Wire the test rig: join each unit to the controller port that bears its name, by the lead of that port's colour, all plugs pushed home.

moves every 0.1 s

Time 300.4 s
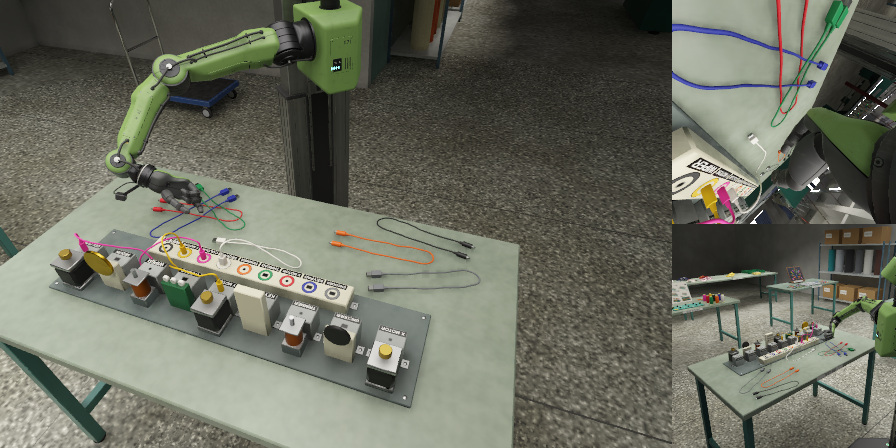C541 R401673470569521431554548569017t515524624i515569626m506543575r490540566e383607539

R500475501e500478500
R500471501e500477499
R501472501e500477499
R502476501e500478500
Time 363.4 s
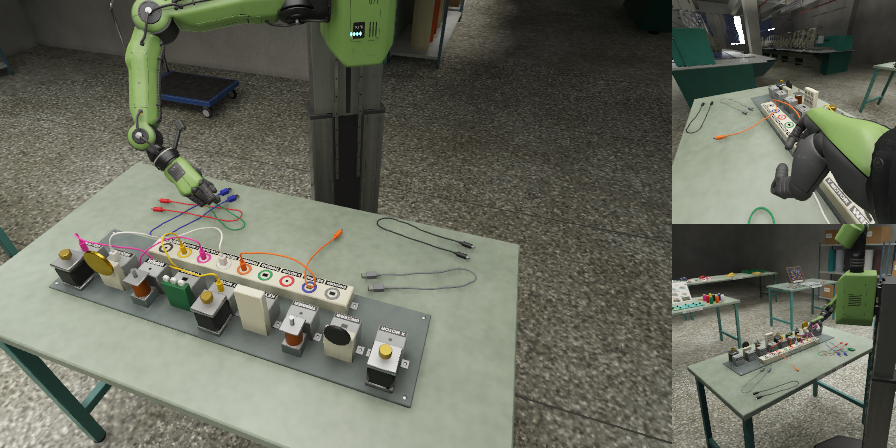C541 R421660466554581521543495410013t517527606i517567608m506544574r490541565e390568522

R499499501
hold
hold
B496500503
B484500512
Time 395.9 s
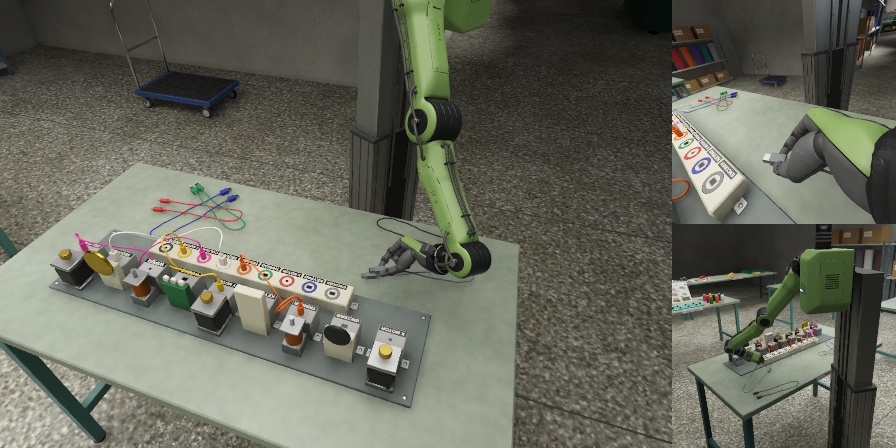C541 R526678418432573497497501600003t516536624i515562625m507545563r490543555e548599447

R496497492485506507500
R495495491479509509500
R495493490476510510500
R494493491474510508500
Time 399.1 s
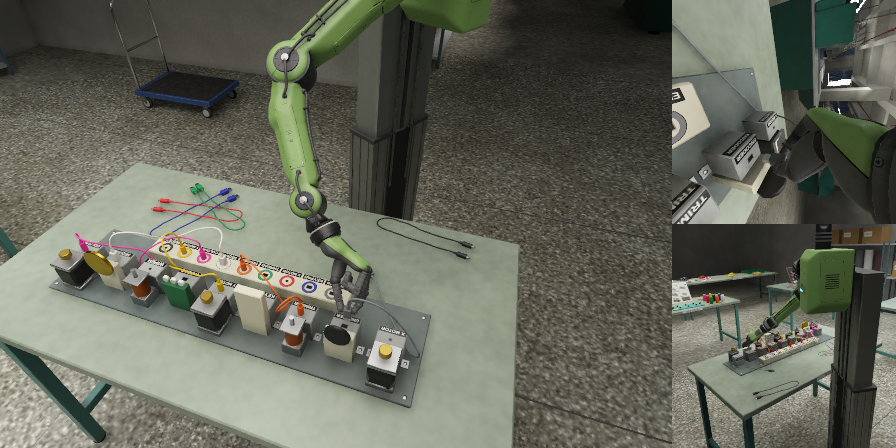C541 R503664381486569429598502483003t516536625i515562625m507545563r490543555e476579469

hold
hold
hold
R499503500502505500500
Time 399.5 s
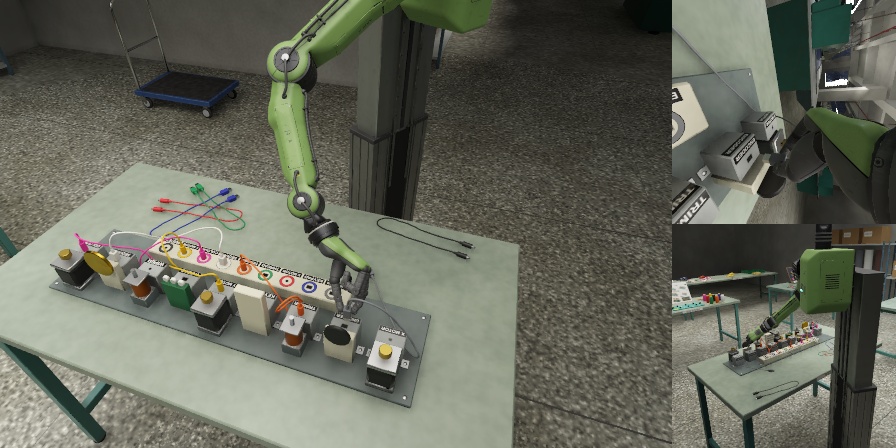C541 R503664381487569429598501482003t516536625i515562625m507545563r490543555e476579469

R497507500504510500500
R498509501502508500500
R500510501500504500500
R500508501499502500500
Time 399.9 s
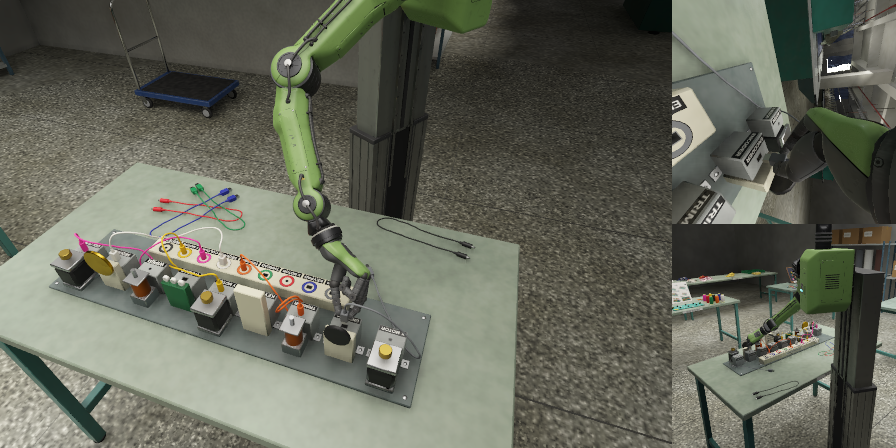C541 R502668381480571432596501473003t516536625i515562625m507545563r490543555e478582470

R500504500499501500500
hold
hold
hold
R501501500t502512496i502487496
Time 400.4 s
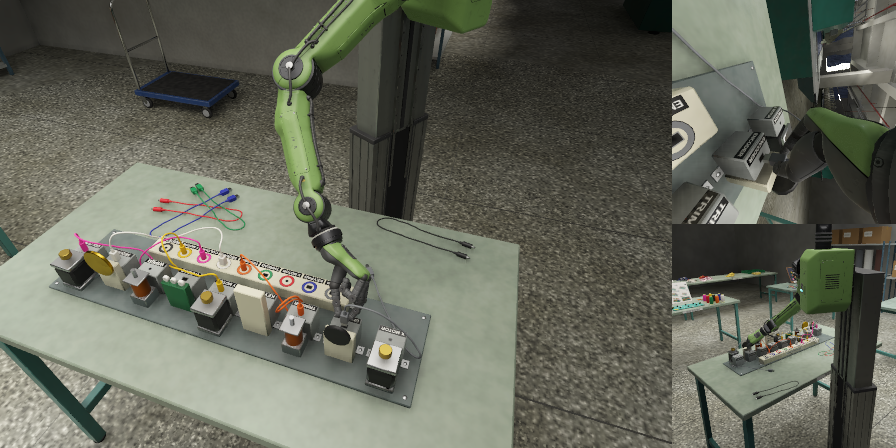C541 R502669381480570432596501472003t516536625i515562625m507545563r490543555e478583470

R500503500499501499500t502513496
R500505500i502486496
R500505500499501500500
R499506501
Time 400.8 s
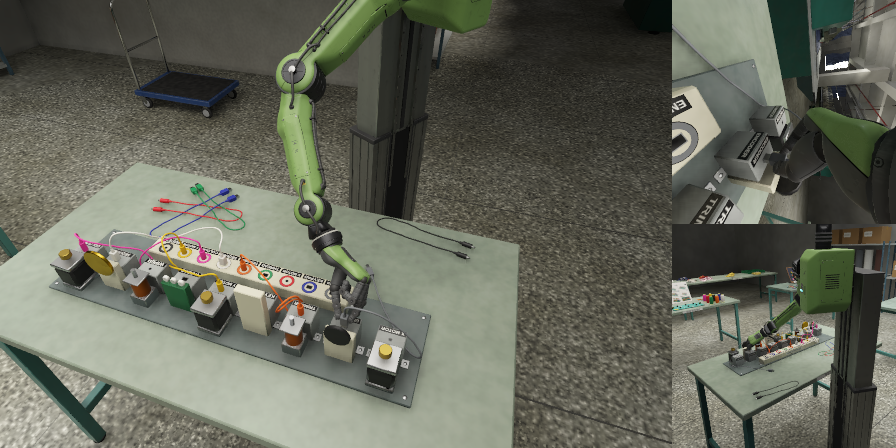C541 R502671381479570431596500471002t517536625i515562626m507545563r490543555e480585471

R499506502500501500500
R497507503500501500500t502516494i503484494
R496507503t502518493i503481493
Rt503521492i504478491
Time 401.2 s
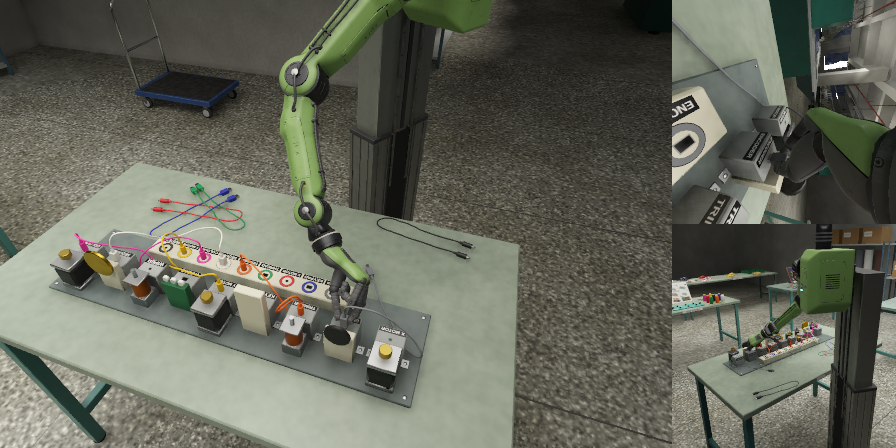C541 R502672381479569431595499470001t516537624i515562626m507545563r490543555e481587472

R496504502t504522491i505475490
Rt504525490i505472488
Rt504526489i506471487
R497504501t503520492i504478491
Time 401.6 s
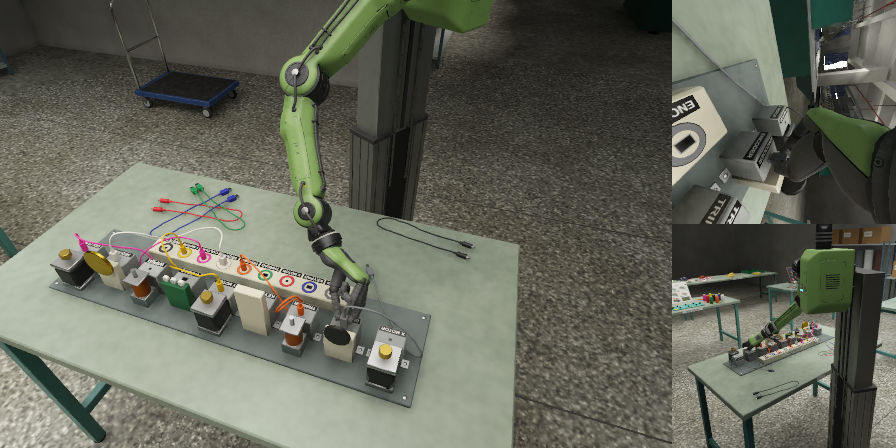C541 R502672381479569431595499470001t516538624i515562626m507545563r490543555e482587472

R499503499t501507498i501492498
R501501497500501500500t500499500i500501500
R502501497500501500500t500498500i500502500
R501500497t500497500i499503500
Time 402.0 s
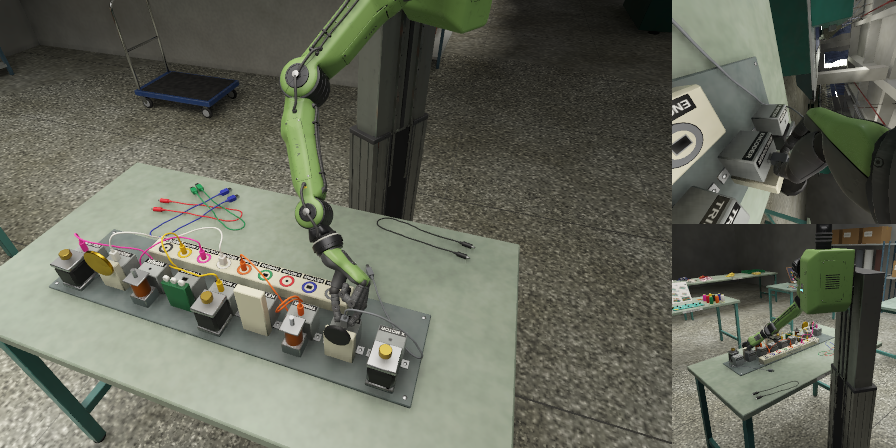C541 R502673380478569431595499469005t515535624i515564626m507545563r490543555e482588471

R501498498t500496500i499504500
R501496499t500493500i500503500m500499505r500498505
R501493501500499500500i500500499m500499504r500499506
R500491501501497500500m500499508r500500507
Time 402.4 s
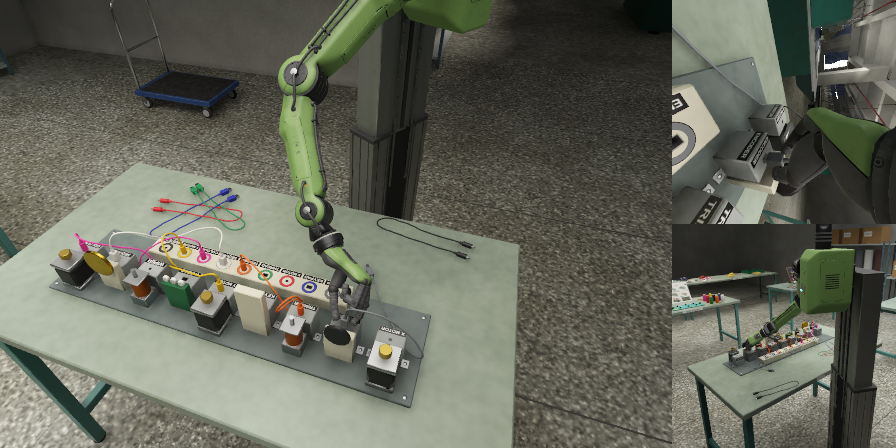C541 R502671380479569431596499470012t515528624i515567625m507544567r490541560e481587471

R499491500i500499500r500499506
R500492500501498500500
R500495500500498500500m499500502r500498503
Ri500499500m499500502
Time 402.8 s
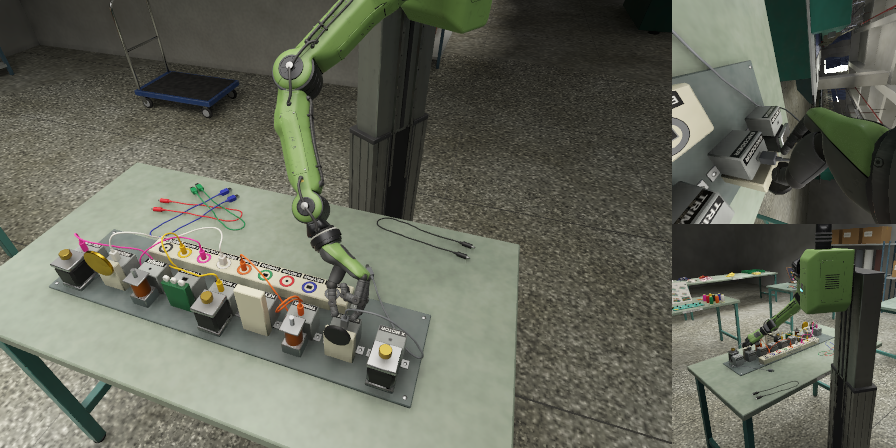C541 R502668380481570431596500473012t515528624i515567626m506543572r490540565e479583470

Rr500500501
Rm500500502
Rt500504500i501495500
R501499501t500505500i501494500
R502498501m500501501
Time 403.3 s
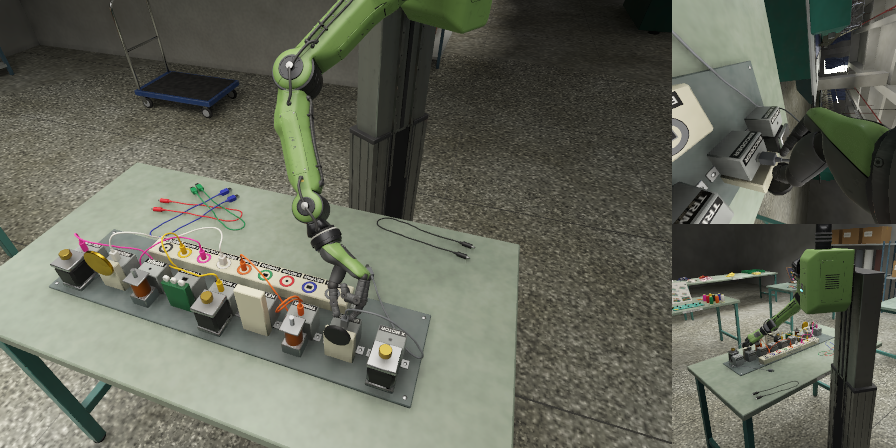C541 R502668380481570431596500474006t515531624i516562626m506543574r490540566e479583470

R501499501500500500500t499504500i500494500
Rt500504500
Rt500504500
Rt500503499i500496499
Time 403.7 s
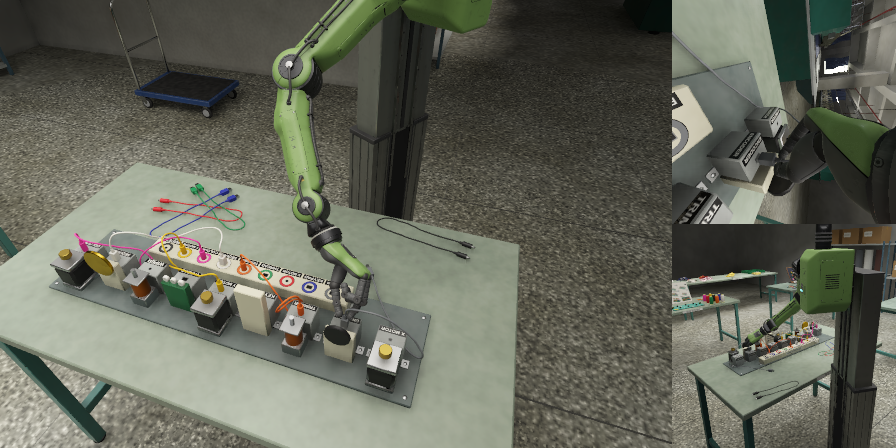C541 R502668380482570431596499474000t515536624i516558626m506544574r490540566e478583470

R500501501t501508498i502491497m500500498r500500498
Rt500501500i500499500m500499500r500500501
R498503502t500499500i500499500
R497506502500501500500t501506498i501493498m500500499r500500499
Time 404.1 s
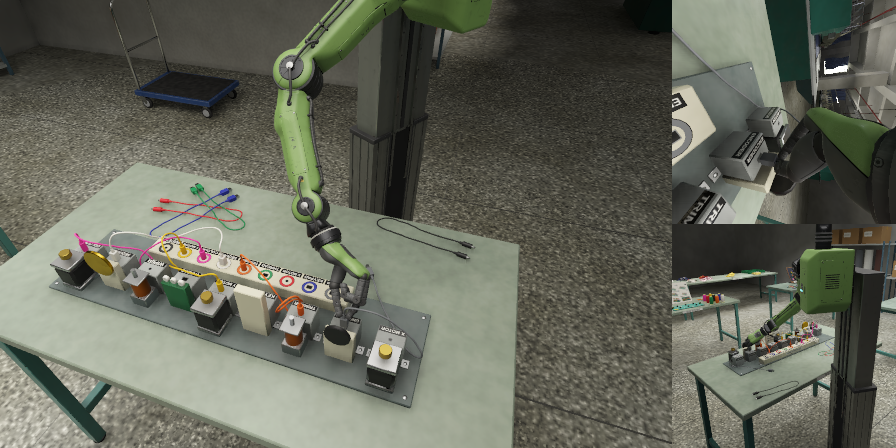C541 R502669381482570431596499474000t515537624i516557626m506543574r490540566e479583470

R497506502t501513496i502485495m500500497r500500497
R497507502500502501500t501512496i502486495
R496509502i502487495m500500497r500500497
R494511503t502507498i502490496m500500497r500500497
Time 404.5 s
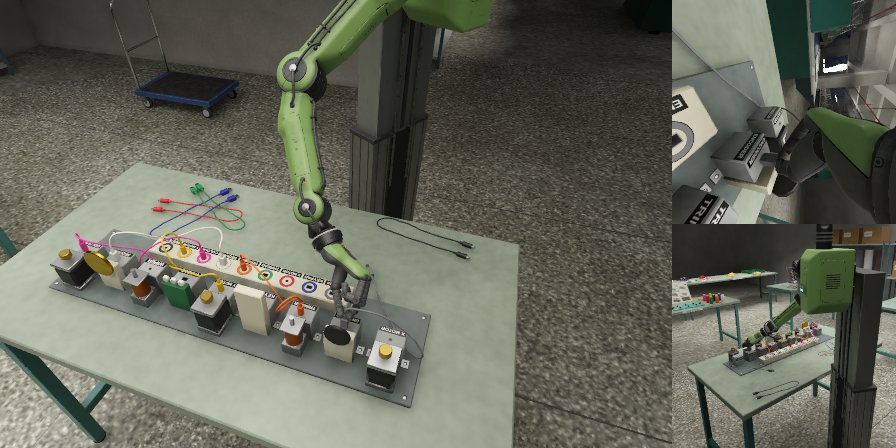C541 R502670381480569430596499472000t514539623i516556626m506543571r490540562e480585471

R493512503501502500500t501505499i501492497m500500497
R494510503t501503499i501493498m500500497r500500497
R494510504501502501500i501494498m500500497r500501498
Rm500501498
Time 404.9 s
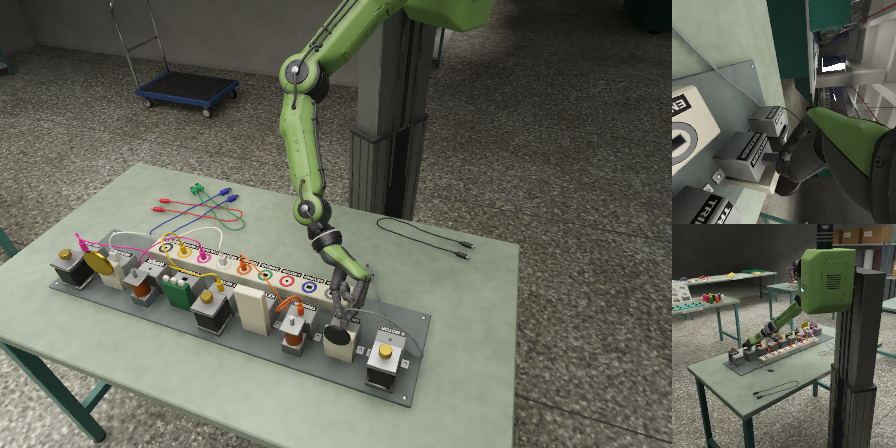C541 R502670381481569430596498472000t514538623i516556625m506544567r490541559e481587471

Rt502502500i501495499
Rt502505499i501493498
R494509503t502507498i502491497
R496506499t502502499i501496498m500500502r500500502
R498503497501501500500t502493501i500506500m500498504r500499505
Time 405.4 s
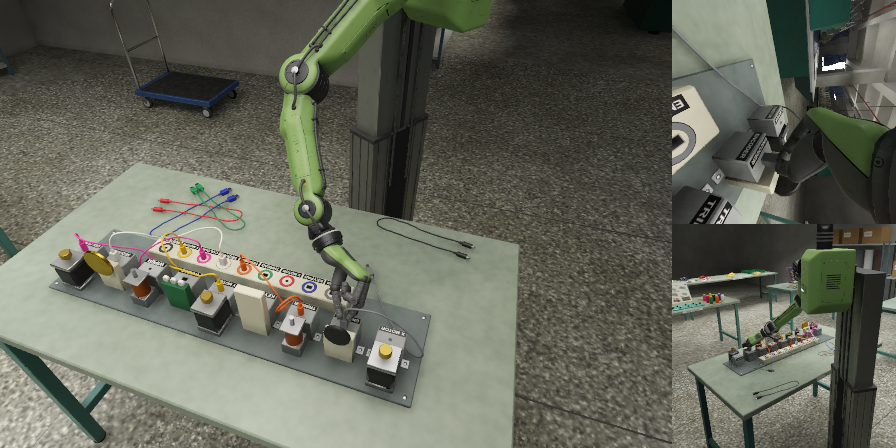C541 R502670381480569430596498471000t514537624i516555625m506544567r490541560e481587471

R499502499501499500500t501487501i499513500m500500503r500499506
R499500503501498500500t501487501i499515501m500500502r500499505
R501497508501496500500t501489500i499512500m500500502
R503492513501493500500t500496500i499504500m500500502
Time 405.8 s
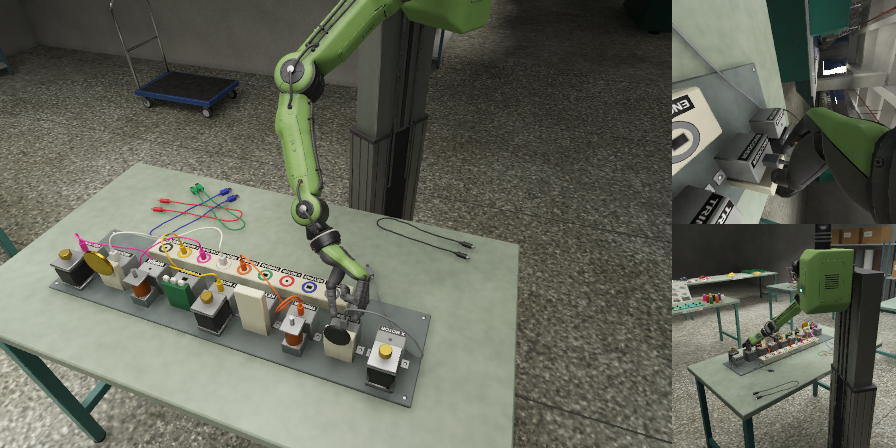C541 R502670381483570431597498474017t515525625i515569625m506544570r490540566e479585471

R504490517502491500500m500500502
R503491516502491500500t500501500i500498500m500500502
R502495510501494500500m500500502
Rm500500502
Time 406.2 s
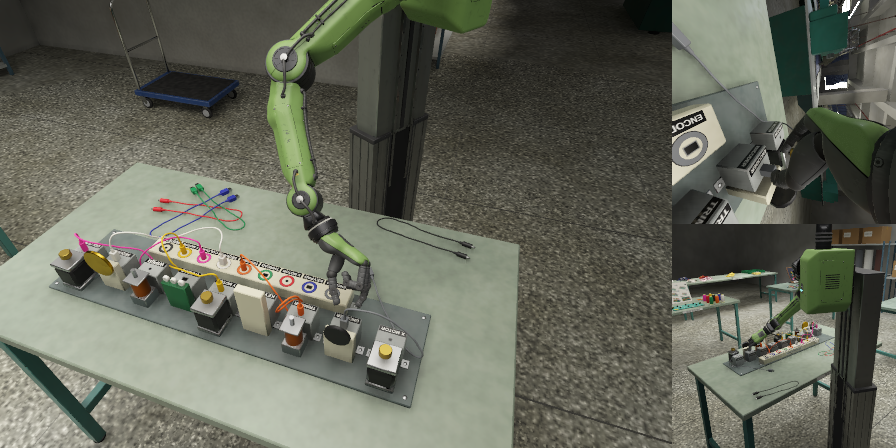C541 R504667387491572431599499486017t515524624i515569625m507543573r490540566e475579472

hold
hold
R492490508504495499500
R483482516509490498500
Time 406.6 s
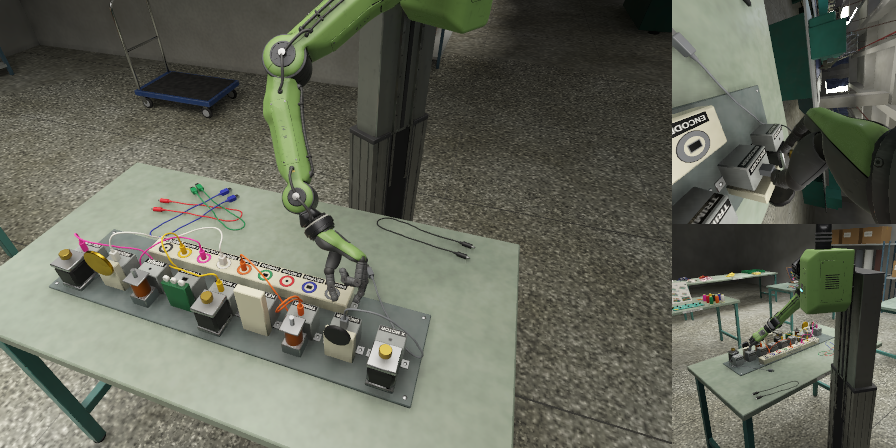C541 R502664390495574433600498491017t515524624i515569625m507543574r490540566e473576471

R477481523512487497500
R474483527513487495500
R473482525512489493500
R475480520511492492500
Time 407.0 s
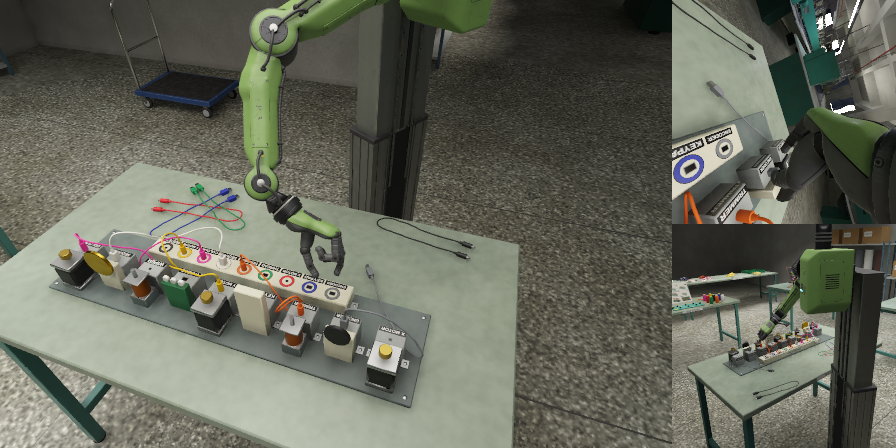C541 R491657401513585449599490508017t515524624i515569625m507543574r490540566e469563466

R480476509514498491500
R486471500518504491500
R489468494521506492500
R490467494522507494500
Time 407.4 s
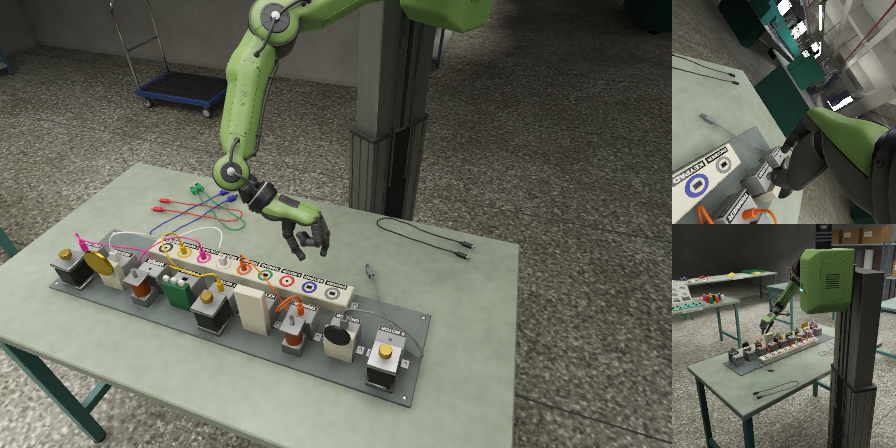C541 R486647402521593469597478500017t515524624i515569625m507543574r490540566e469556460

R490467494522508495500
R490466494522508496500
R490465494522509497500
R490465494522510499500
